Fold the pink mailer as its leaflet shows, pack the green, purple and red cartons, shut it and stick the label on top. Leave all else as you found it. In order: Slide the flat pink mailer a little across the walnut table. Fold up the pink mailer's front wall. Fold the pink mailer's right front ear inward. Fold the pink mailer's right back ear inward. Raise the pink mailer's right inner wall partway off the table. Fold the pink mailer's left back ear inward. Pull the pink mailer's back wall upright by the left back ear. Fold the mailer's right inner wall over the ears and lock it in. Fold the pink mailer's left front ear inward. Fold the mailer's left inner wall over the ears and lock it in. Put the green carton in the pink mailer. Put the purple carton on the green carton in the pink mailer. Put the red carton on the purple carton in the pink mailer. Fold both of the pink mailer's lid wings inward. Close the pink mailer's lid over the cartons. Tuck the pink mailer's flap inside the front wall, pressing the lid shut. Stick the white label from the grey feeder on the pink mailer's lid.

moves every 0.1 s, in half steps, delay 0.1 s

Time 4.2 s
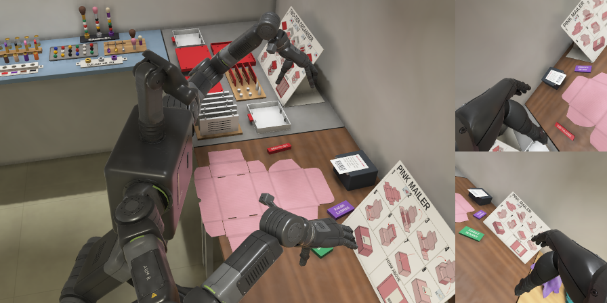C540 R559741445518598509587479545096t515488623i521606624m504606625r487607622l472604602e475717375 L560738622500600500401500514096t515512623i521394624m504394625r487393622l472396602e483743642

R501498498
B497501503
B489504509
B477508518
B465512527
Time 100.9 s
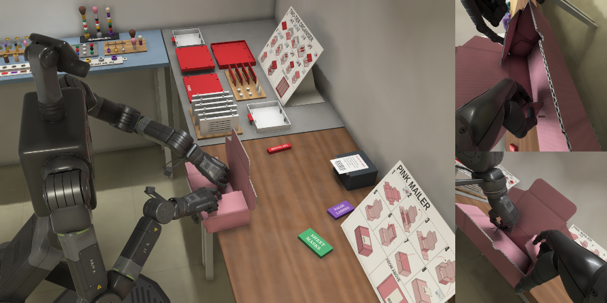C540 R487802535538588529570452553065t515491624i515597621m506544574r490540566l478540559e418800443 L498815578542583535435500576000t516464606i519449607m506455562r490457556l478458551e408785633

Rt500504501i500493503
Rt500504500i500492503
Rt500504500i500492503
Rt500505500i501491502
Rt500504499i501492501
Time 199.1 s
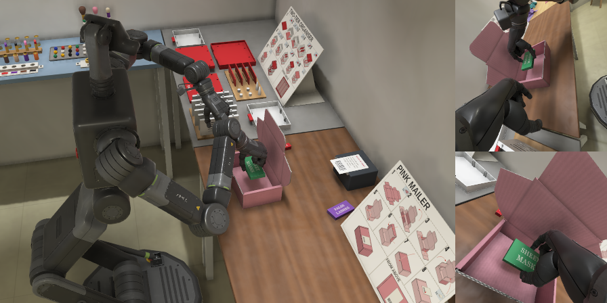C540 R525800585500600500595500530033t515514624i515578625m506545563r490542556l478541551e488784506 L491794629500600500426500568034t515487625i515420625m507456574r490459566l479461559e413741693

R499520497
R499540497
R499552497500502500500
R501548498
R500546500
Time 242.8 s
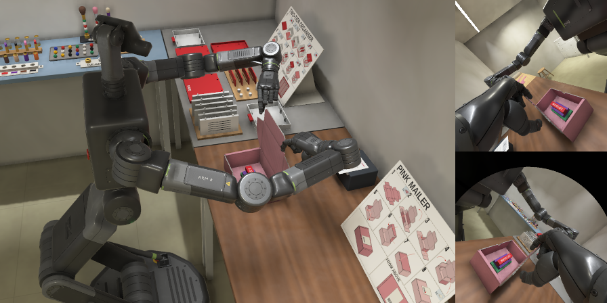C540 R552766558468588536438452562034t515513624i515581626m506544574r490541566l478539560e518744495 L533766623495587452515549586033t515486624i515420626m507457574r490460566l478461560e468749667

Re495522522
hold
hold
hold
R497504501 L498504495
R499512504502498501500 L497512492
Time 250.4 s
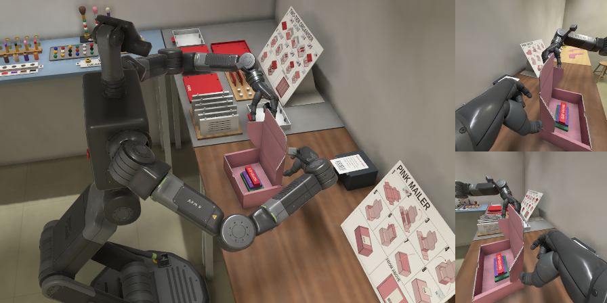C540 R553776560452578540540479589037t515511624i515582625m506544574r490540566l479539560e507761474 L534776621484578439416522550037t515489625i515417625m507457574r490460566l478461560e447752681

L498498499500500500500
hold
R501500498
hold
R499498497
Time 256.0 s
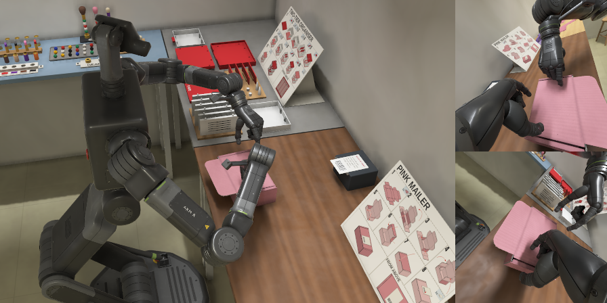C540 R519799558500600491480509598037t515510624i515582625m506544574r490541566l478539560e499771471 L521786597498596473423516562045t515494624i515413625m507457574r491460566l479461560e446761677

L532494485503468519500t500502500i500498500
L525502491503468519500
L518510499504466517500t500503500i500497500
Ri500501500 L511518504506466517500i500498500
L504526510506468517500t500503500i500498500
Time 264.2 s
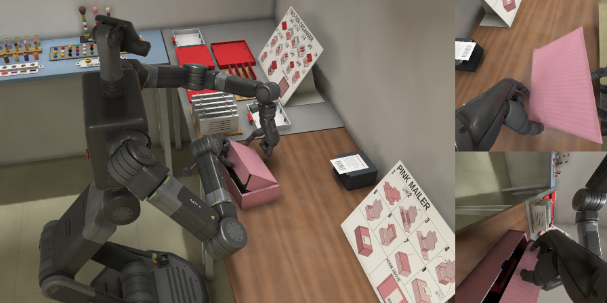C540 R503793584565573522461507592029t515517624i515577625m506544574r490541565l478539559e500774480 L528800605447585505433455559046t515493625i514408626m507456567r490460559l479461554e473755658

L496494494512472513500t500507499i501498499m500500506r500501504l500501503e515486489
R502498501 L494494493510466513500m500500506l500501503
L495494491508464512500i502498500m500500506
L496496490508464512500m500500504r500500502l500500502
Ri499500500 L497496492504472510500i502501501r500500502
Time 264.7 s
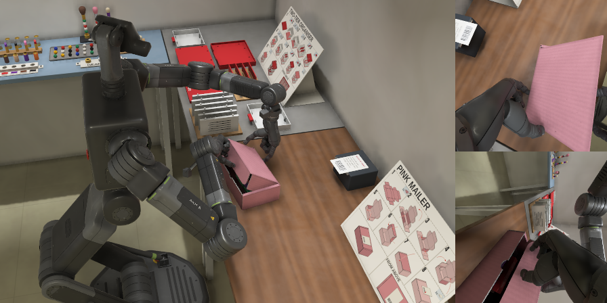C540 R503793584565573523461506592029t515517625i515577625m506544574r490541566l478539559e500775480 L528798603436577502429440537054t515499624i514405625m507456572r491460563l479461556e476752654

L496498494i502502501
Li502503501r499500502l501500502
L496500499502500501500i502504501
Rt500499500 Li502505501
L496500499500502500500l500500501
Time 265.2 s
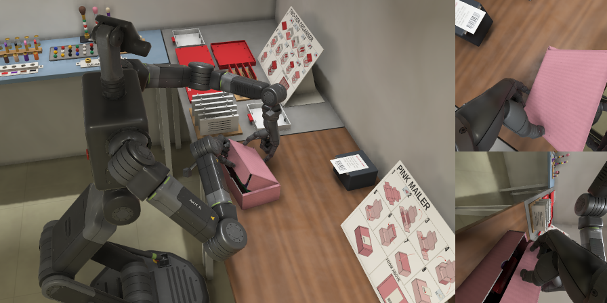C540 R504793584565573522461506592029t515517625i515577625m506544574r490541566l478539559e500775480 L528798602433574495427436526054t515499624i515404625m507456574r490460565l479461559e477752654

R502502501 L494500498498498495500i502505501
R503506499 L490502498495488485500i502505501
R503512499501500503500 L487504499494480478500
R503514499t499500500 L487506501493478475500i501505501
R501514498502502501500 L487506501493478475500
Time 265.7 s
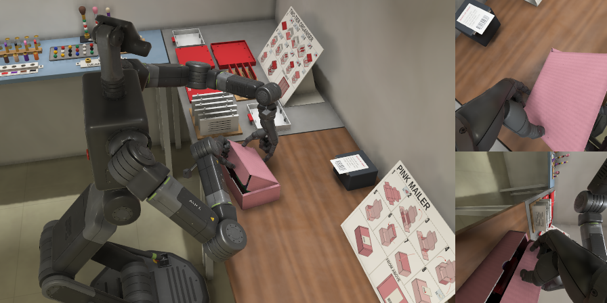C540 R503794584564573523461506592029t516516624i515577625m506544574r490541566l478539559e500775479 L527798602441580488420444521054t514500624i516406626m507456574r490460566l479461560e473753659

R499516497502502501500 L486508498494482476500
R499518497501502503500 L486508497496486479500t503499501
R499516497 L489508496497490481500i500501500
R499510497502502501500 L491508494499494487500t505499501
R495502496 Li499500499
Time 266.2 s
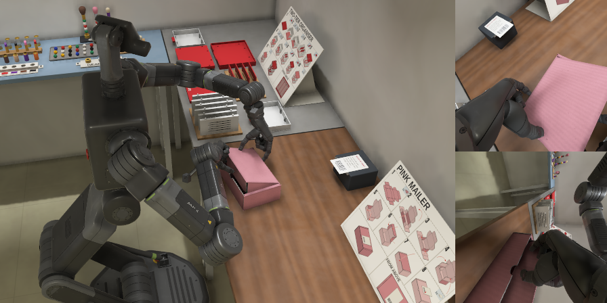C540 R502799584563574523461504592029t515516624i515577625m506544574r490541566l478539559e497777477 L526800602459588477409461511053t512501624i516409626m507456574r490460566l479461560e464757667

R486494492e498498495 L493506495499496491500t506498500
R475490488 L491508494498490484500i499499499
R473482482t501500500 L489512496499484476500t506497500i500498500
R474476479 L489512496499482470500i500498500
R485472479 L491510494499484470500
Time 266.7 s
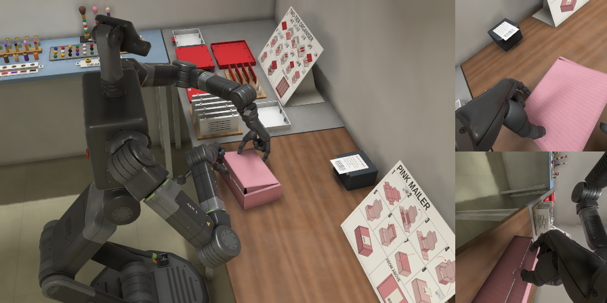C540 R498798581563574523462504592029t515516624i515577625m506544574r490541566l478539559e496778476 L525802601471592474404471505054t516501624i515408625m507456574r490460566l479461560e459759669

R493478486 L495508496499490476500t501497501
R497488492i501500500 L497506497500496483500
L498506499500500485500t500497501
L498504499501500487500t500497500
L497506501501500492500t499496500
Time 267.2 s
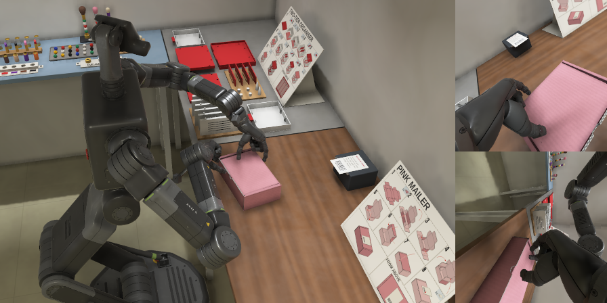C540 R496794578563574523462504592029t515516624i515577625m506544574r490541566l478539559e496776474 L525803600491596472401490498054t518501625i515407625m507456574r490460566l479461560e452763672

L498502499t498496500e495498507
L501494503t497496500
L505480504
L506464507t497498500
L504466506t499501500
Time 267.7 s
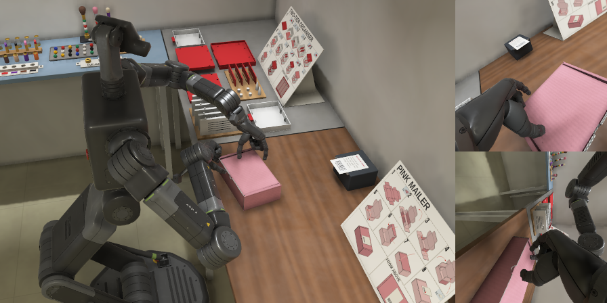C540 R496794578563574523462504592029t515516624i515577625m506544574r490541566l478539559e496776474 L525801601493596472400492498051t516498624i515407625m507456574r490460566l479461560e452762673

L501480503t500502500
hold
hold
hold
R530496499510510502500 L495496502504516500500t500499500i500501500
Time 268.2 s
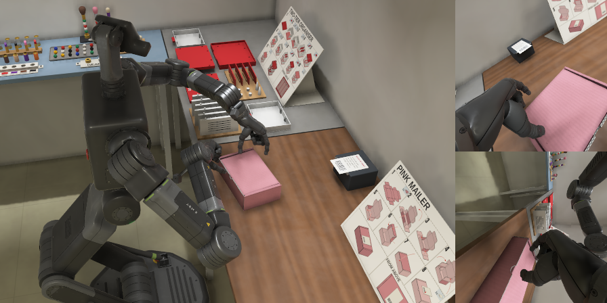C540 R496794578563574523462504592029t515516624i515577625m506544574r490541566l478539559e496776474 L526797601494596472400493498052t515499624i515407625m507456574r490460566l479461560e453760674

R560494501519522506500t500501500i500499500 L492494503509530499500t500497500i500503500
R575492500525528508500 L490492504512536498500t500495501i500505501m500500499l500500499
R574492499527528507500 L488492502511536500500t500498500i500503500m499500500l500499500
R574492499526528506500 L488490504511536500500t500498500i500503500
R573494501524528505500t500501500i500499500 L490490504511536500500t500494500i500506500m500500498r500499498l501500499
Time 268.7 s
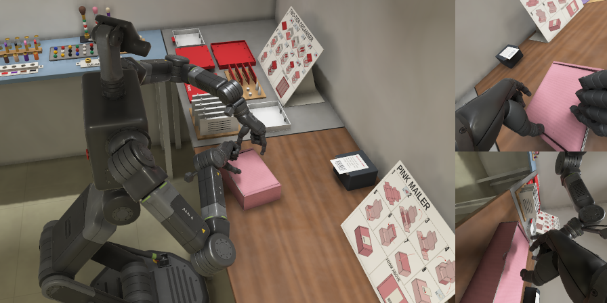C540 R512793579563574524482485597028t515517624i515576625m506544574r490541566l478539559e492777469 L524796603488598483403492524047t515495625i515412626m506456574r490460566l478461559e453757675

R574496504526528506500i499500500 L488492504511538500500t500497500i500502500m500500501r500499500l501500500
R572498503526528506500i500499500 L488494504511536500500t500497500i500504500m501500500
R572500503526528506500 L486494503511536500500t500500499i500501500m500500501
R571502505526528506500 L486494503511536500500t500499500i500503500e507480503
R572504508526528506500 L486494503511538500500t500493500i500507500m500500498r500500499l500500498
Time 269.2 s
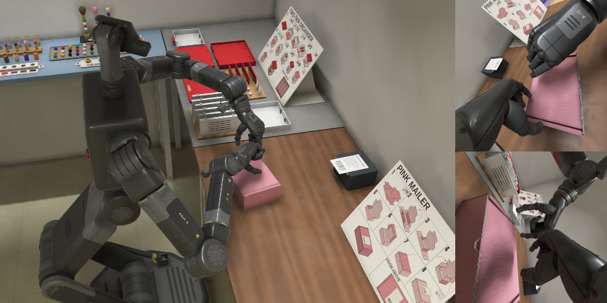C540 R532792580565573524508463592027t515518624i515576625m506544574r490541566l478539559e487783470 L520794604485599497416489553040t515492624i515416626m506456574r490459566l479461559e454753676

R572504508524528505500 L487494506511536500500t500496500i500503500m500500501r500500501l500501500
R572504508524528505500 L486494503511536500500t500496500i500503500m500501500r500501500
R571504505525528508500t500501500i500499500 L486492503511536500500t499500500m500500501r500500501l500500501
R571502505526528506500 L484492502513536501500t500499500i500503500
R572504508526530506500e486528561 L484494502513536501500t500494499i500507499m500500498r500499498l500499499
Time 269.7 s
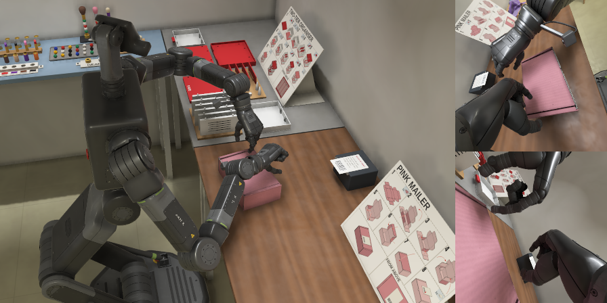C540 R551794582565572523533445577027t515518624i515575625m506544574r490541566l478539559e482792481 L517793606486598512438482576033t515487624i515421626m506457574r490460566l478461559e457749676

R572506508524530505500e486524568 L487494501510532502500t501500500i500501500m500500501r501500500l501500500
R571506505524528505500 L489494500508528501500t500499500m500500501r500500501
R569510504526528506500 L494494500504518500500r500500501
R569514504526528506500 Lt500499500
R569516504524528505500
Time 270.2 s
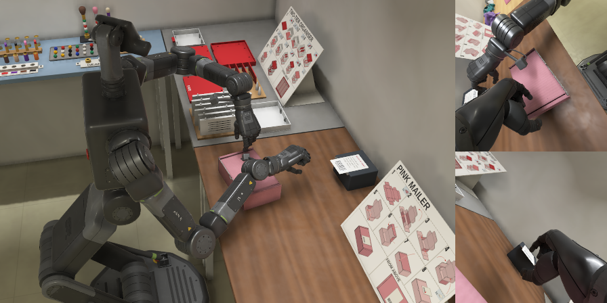C540 R570797583567571522554433552026t516518624i515575625m506544574r490541566l478539559e478798498 L515792607490597522458476587030t515485624i515423626m506456574r490460566l479461559e459747675

R570516502524528505500
R570518502524528505500t499501500e502488585 L498498499
R564516502523528507500e515480571
R540508501516518504500e513484544
hold
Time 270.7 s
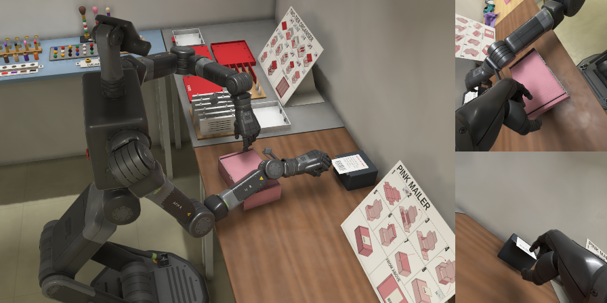C540 R588802585567571521568430522025t515519624i515575625m506544574r490541566l478539559e477796520 L515792607490597521458476587030t515484624i515423626m506456575r490459566l479461559e459747675

hold
hold
hold
hold
R514496503t501502500i500498500e518490499
R527496507t501507499i500494499m500500498r500500498l501500499e535480499
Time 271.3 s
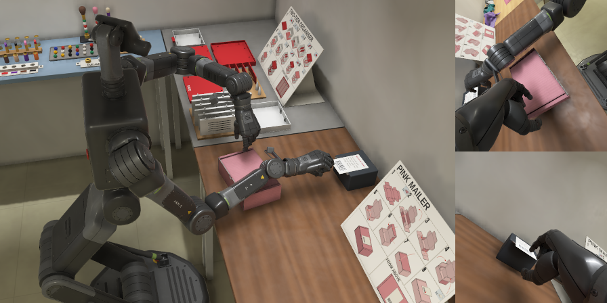C540 R589802585568571521568429521025t515519624i515575625m506544574r490541566l478539559e478796522 L515792607490597521457476587030t515484624i515423626m506456575r490459566l479461559e459747675

R532496506t500504500i499496500m499500500r500499500l501500500e536476502
R527498507t500504499i500496499m500500499e530478506
R527496507t499500500i500500501m500500501r500500501l500500501e529478508
R524496505t500501500i500498500e525478508
R514496503t500505499i500495499m500500499r500501498l500500499e517486505
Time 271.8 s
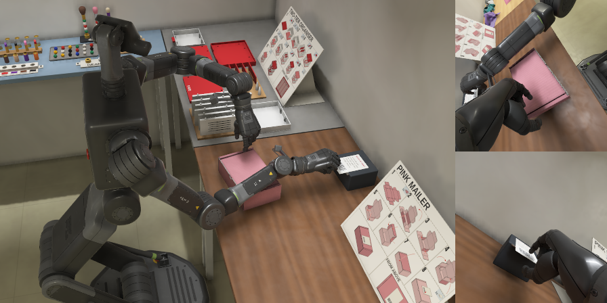C540 R597802587568571521568429521017t515525624i515570625m506543573r490540566l479539559e486790523 L515792607490597521457476587030t515484624i515423626m506456575r490459566l479461559e459747675

Rt500500501i500498499m500500501r501500500l500499500
R499498497t500504499i500495499m500500499r500500499l500500499
Rt500499501i500501501m500500501r500500501l500500501
Rt500504500i499498501
R499498497i500498501
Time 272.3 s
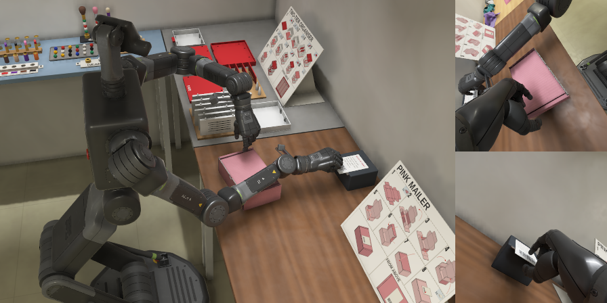C540 R599802588568571521568429521012t515527624i516566625m506543573r490540565l478539559e488789523 L515792607490597521457476587030t515484624i515423626m506456575r490459566l479461559e459747675

Rt500504500i500496500
Rt500504500i501494500
Rt500504500i500494500
Rt500504500i500495500
Rt500504500i500494500
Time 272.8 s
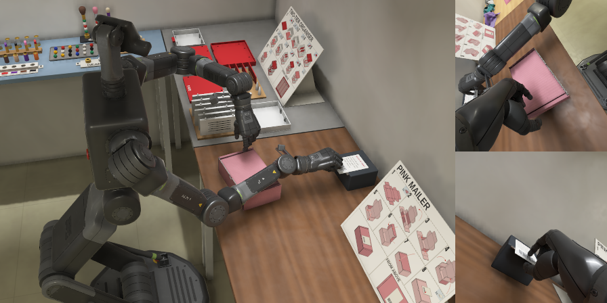C540 R599802588568571521568429521005t515532624i516561626m506543574r490540566l478539560e488789523 L515792607490597521457476587030t515484624i515423626m506456575r490459566l479461559e459747675

Rt500504500i501494500
Rt500504500i501494500
Rt500504500i500499500
Rt500506500
Rt500505499i501493498 L499498497
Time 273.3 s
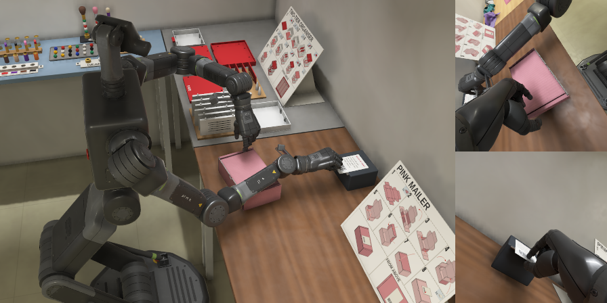C540 R598802588568571521567429521000t515535625i516556627m506543574r490540566l478539560e488789523 L515792607490597521457476587030t515484624i515423626m506456575r490459566l479461559e459747675

Rt501508497i502488496m500500497r500500497l501500497
R501496498t501509496i502487496
R501488498t501510496i502488496m500500497r500500497
R499476497m500500497r500500497l501500497e512494486
R495468496m500500497r500500497e518492477
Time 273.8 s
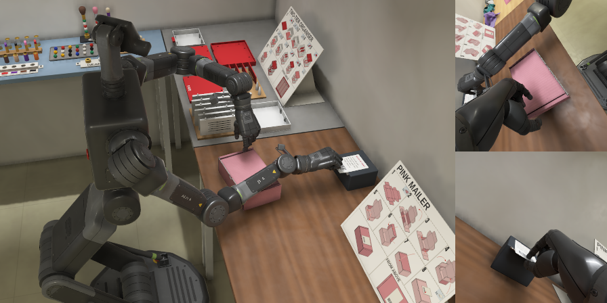C540 R599801588568570521567429521000t515538624i516554626m506543571r490540563l479539557e488788523 L515792607490597521457476587030t515484624i515423626m506456575r490459566l479461559e459747675

R491462496t500506498i502489496m500500497e516494476
R485452494i502491497m500500497r500500497l500500498
R483446493m500500497l500500498
R483442493
R483444495t500506498m500500497r500501498l500501498
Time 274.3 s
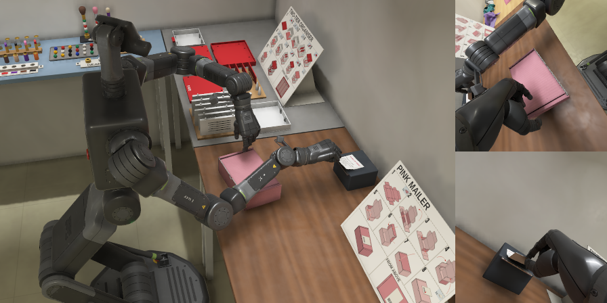C540 R597791587568571521567429521000t516540623i517551625m506543567r490540559l479539553e491787517 L515792607490597521457476587030t515484624i515423626m506456575r490459566l479461559e459747675

R481444494
R481448493e515488478
R488466493m500501499r499501499l500501499e516488483
hold
R498498499
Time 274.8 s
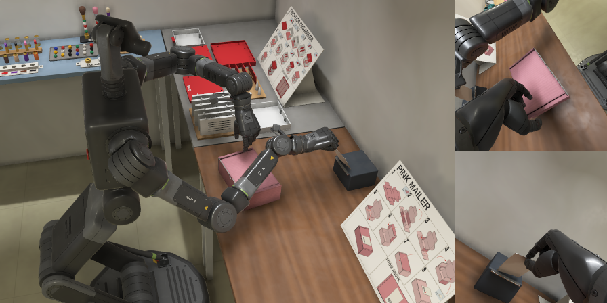C540 R593778586568571521567429521000t516540623i518551625m506544564r490541557l479540552e494785513 L515792607490597521457476587030t515484624i515423626m506456575r490459566l479461559e459747675

Rt501506498m500501499r500501499l500501500
hold
hold
hold
R500496496
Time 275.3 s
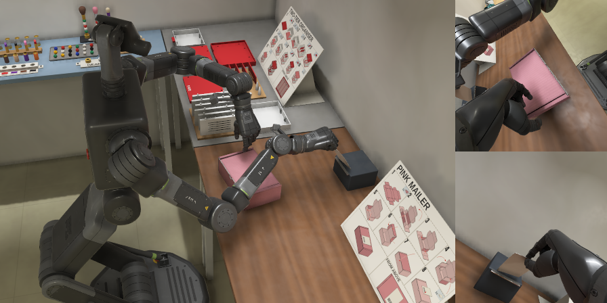C540 R592778586568571521568429521000t516540623i518551625m506545562r490542556l478542551e494785513 L515792607490597521457476587030t515484624i515423626m506456575r490459566l479461559e459747675

hold
hold
hold
R459484494e502502468
R420474489e503502439
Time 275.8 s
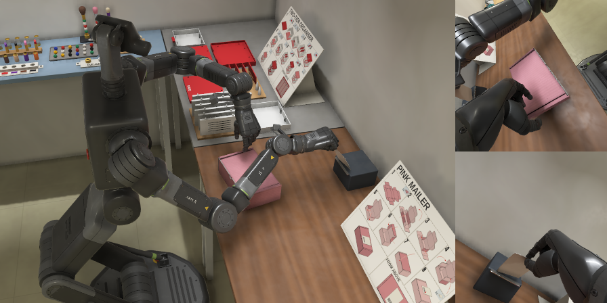C540 R593778586568571521568429521000t516540623i518551625m506545562r490542556l478542551e494785513 L515792607490597521457476587030t515484624i515423626m506456575r490459566l479461559e459747675

R400470486500496500500e494510439
R402474486500494500500
R401486488500492500500
R401496488499492502500
R400504486499492502500
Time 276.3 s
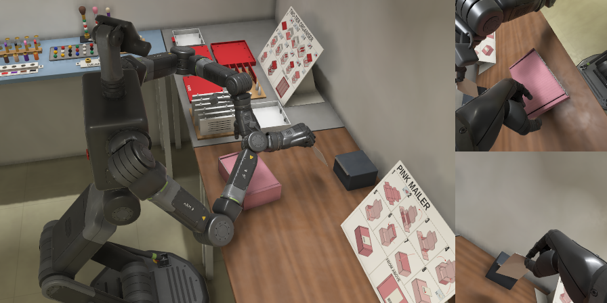C540 R570772583567570524566429523000t516540623i518551625m506545562r490542556l478542551e491790501 L515792607490597521457476587030t515484624i515423626m506456575r490459566l479461559e459747675

R399506487500492500500
R399508487500492500500
R398510487500492500500
R400510486
R399512487t502507498r500501500e444524484
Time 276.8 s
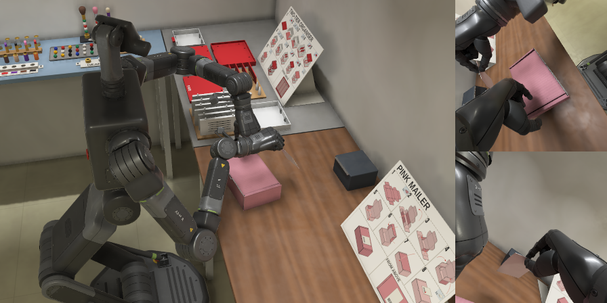C540 R544774580565570528565429528000t516540623i518551625m506545562r490542556l478542551e478797493 L515792607490597521457476587030t515484624i515423626m506456575r490459566l479461559e459747675

R399512487 L498498499
R408512487
R441506491
R478502495
hold
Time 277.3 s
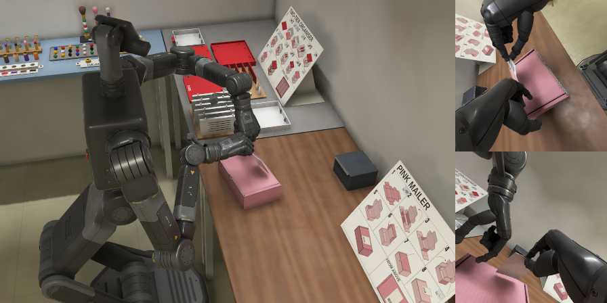C540 R521777577565570529564429528000t516540623i518551625m506545562r490543556l478542551e463803490 L514792607490597521457476587030t515484624i515423626m506456575r490459566l479461559e459747675

hold
hold
R498498499500498500500
R498506499
R499524497
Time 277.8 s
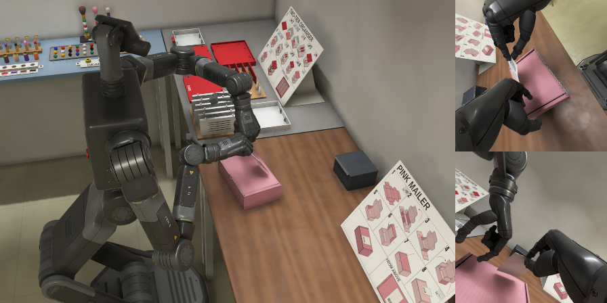C540 R521777577565571529564429529000t516540623i518551625m506545562r490543556l478542551e463803490 L515792607490597521457476587030t515484624i515423626m506456575r490459566l479461559e459747675

R497536497
R491538494
R484536491t500507498 L503500493
R480534490e478498474 L507500481
R478534489e478498474 L514502465
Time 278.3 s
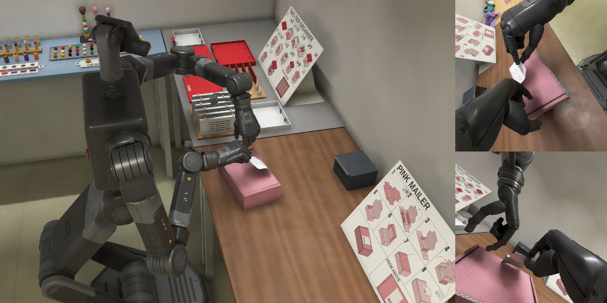C540 R519785576565570529564429529000t516539624i518550625m506545562r490543556l478542551e458804485 L515792607490597521457476587030t515484624i515423626m506456575r490459566l479461559e460748674

R480534490 L519504452
R482536491 L524506445
R484536491 L524506445
R490530494 L524506447
R495514496 L519510452500498500500
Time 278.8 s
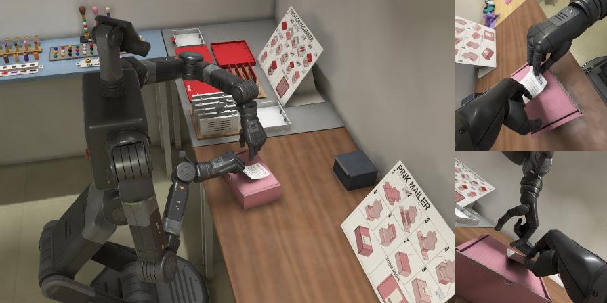C540 R514795574565570529564429529000t516539624i518550625m506545562r490543556l478542551e451803479 L520794595489597522458476587030t515484624i515423626m506456575r490459566l479461559e468749666

L516516461
L510524474
L505526487
R499498502 L501524496
L500514500
